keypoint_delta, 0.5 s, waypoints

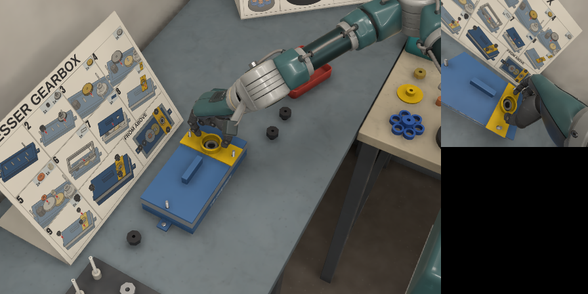R -19 961 764, 0 100 0, -89 0 46, 31, tips 15 15 125, 15 78 125, 7 45 62, -10 43 55, -22 42 51. Base. Camera 1043, 0 79 61, 100 0 0

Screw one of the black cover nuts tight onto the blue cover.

R634482595514500515490501486t500495500i500505500m500499511r500498509l500498508 B500500500
